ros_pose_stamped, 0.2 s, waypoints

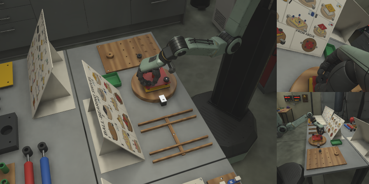R 552 -217 80, 1 0 -100, 50 -87 0, 22, tips 19 35 148, 30 75 150, 8 76 150, -14 52 67. Base. Camera 1275 382 1071, -49 -45 -75, -67 75 -2
pose: {position: {x: 0.5517, y: -0.2171, z: 0.0798}, orientation: {x: 0.966, y: 0.258, z: 0.003, w: 0.001}}
gripper: {position: 0.0215}
thumb: {thumb_x: 0.0195, thumb_y: 0.0349, thumb_z: 0.1484}
index: {index_x: 0.0303, index_y: 0.0752, index_z: 0.1495}
middle: {middle_x: 0.0084, middle_y: 0.0758, middle_z: 0.1498}
ring: {ring_x: -0.0142, ring_y: 0.0519, ring_z: 0.0674}
base: {forward: 0.0000, left: 0.0000, turn_left: 0.000}

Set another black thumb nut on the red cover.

pose: {position: {x: 0.5517, y: -0.2171, z: 0.0787}, orientation: {x: 0.966, y: 0.258, z: 0.003, w: 0.002}}
gripper: {position: 0.0231}
thumb: {thumb_x: 0.0194, thumb_y: 0.0337, thumb_z: 0.1485}
index: {index_x: 0.0303, index_y: 0.0761, index_z: 0.1497}
middle: {middle_x: 0.0085, middle_y: 0.0768, middle_z: 0.1497}
ring: {ring_x: -0.0143, ring_y: 0.0520, ring_z: 0.0674}
